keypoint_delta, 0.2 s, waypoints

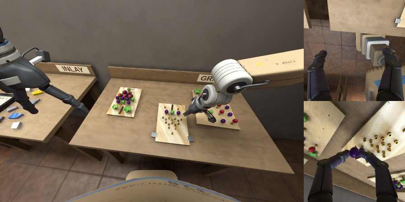R 204 450 323, -2 93 38, -86 18 -47, 17, tips 0 -17 146, 0 16 147. L -272 237 176, 0 100 0, 100 0 1, 126, tips 0 75 146, 0 -74 147. Base. Camera 558, 0 75 66, 100 0 0

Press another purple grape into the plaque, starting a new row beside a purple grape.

R475534502486503493510497507t500512495i500481491 L500500500500500500500500500 B500500500
